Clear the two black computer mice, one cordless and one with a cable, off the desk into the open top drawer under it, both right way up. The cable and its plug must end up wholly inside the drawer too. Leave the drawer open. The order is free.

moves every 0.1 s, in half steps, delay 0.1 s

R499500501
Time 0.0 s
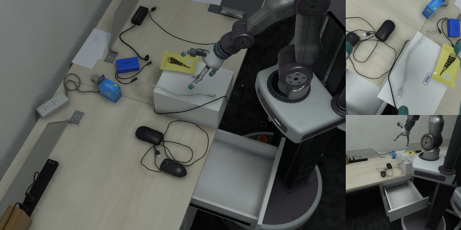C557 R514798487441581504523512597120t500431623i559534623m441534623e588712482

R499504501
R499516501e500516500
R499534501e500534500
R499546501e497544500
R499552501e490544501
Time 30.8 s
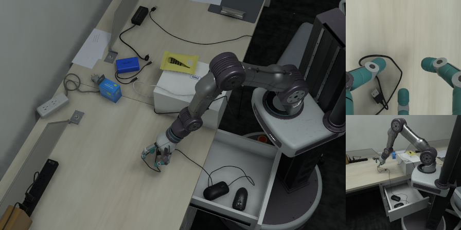C557 R475860439439576478437469571045t500471623i525515623m475515623e536767462

R490546512494510500500t500504500
R484544507496506501500t500503501i498499501m502499501
R480538502t500501500i498499500m502499500
R480530499499502501500t500506498i492496497m508495497
R485522498t500502499i498499499m502499499
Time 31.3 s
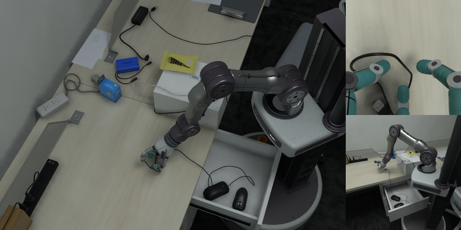C557 R472872442437575479442473577036t500476623i521512623m479512623e529777461

R489514497t500506498i494496498m507496498
R494508500t500500501i500500501m500500501
Rt500504499i495497498m505497498
Rt500497502i504502502m496502502
Rt500502501i499500502m501499502
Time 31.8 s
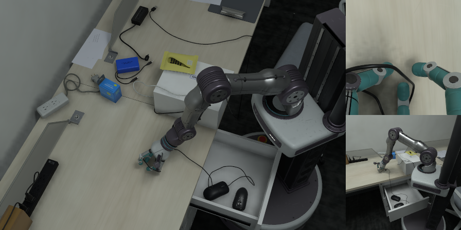C557 R469876441437575479443473577022t500481622i515509621m485508621e527781461

hold
Rt500504501i497498501m503498501
Rt500505500i496498500m504497500
Rt500505500i495497500m505497500
Rt500506500i495497500m505497500
Rt500505500i495497500m505497500
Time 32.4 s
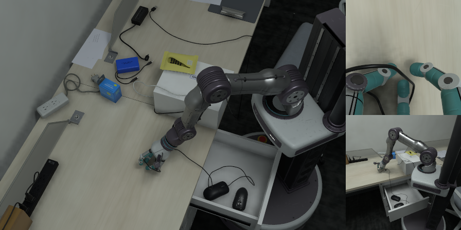C557 R469876441437575479443473577016t500485623i513508623m488507623e527781461

Rt500505500i495497500m505497500
Rt500505500i495497500m505497500
Rt500505500i495497500m505497500
R501496501t500505500i495497500m505497500
R501486501t500503498i496497497m505497497
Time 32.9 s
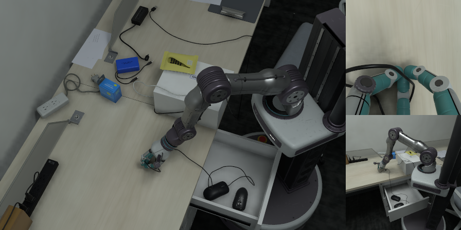C557 R469876441437575479443473577001t500493624i507504624m494503624e527781461

R503474503t500505497i493496496m507496496
R507454504t500506497i493496496m508496495
R511438503501498501500t500509496i489493494m512493493
R518426505t500513493i484491489m517490488
R524422508503496503500i484491489
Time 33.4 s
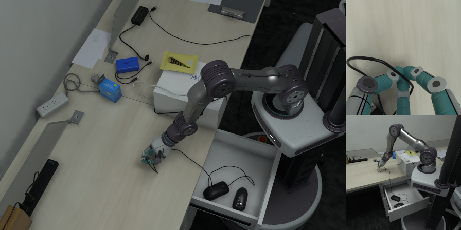C557 R470867441436574479443472577000t500495623i504503623m496502624e531773462

R531422510504494504500
R535426508504494504500t500512493
R534438507503494503500
R528454507503496503500
R515476505
